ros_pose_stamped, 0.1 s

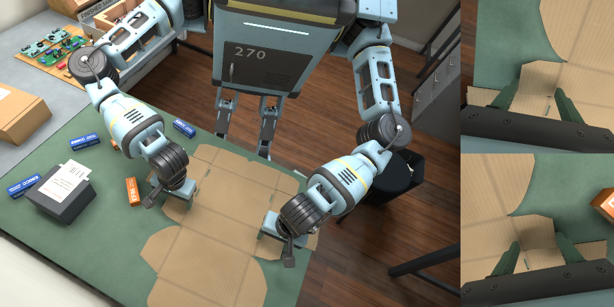R 504 -199 25, 1 5 -100, -26 -96 -5, 67. L 581 89 25, -1 -5 -100, -26 -96 5, 68. Base. Camera 839 -95 777, -58 4 -82, -10 99 12
right_pose: {position: {x: 0.5036, y: -0.1991, z: 0.0245}, orientation: {x: -0.991, y: 0.133, z: -0.001, w: 0.026}}
right_gripper: {position: 0.0672}
left_pose: {position: {x: 0.5811, y: 0.0890, z: 0.0255}, orientation: {x: 0.991, y: -0.130, z: -0.004, w: 0.027}}
left_gripper: {position: 0.0677}
base: {forward: 0.0000, left: 0.0000, turn_left: 0.000}

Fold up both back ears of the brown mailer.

right_pose: {position: {x: 0.5060, y: -0.1889, z: 0.0485}, orientation: {x: -0.989, y: 0.133, z: -0.006, w: 0.065}}
right_gripper: {position: 0.0655}
left_pose: {position: {x: 0.5778, y: 0.0784, z: 0.0484}, orientation: {x: 0.989, y: -0.134, z: -0.010, w: 0.067}}
left_gripper: {position: 0.0660}
base: {forward: -0.0001, left: 0.0000, turn_left: 0.000}
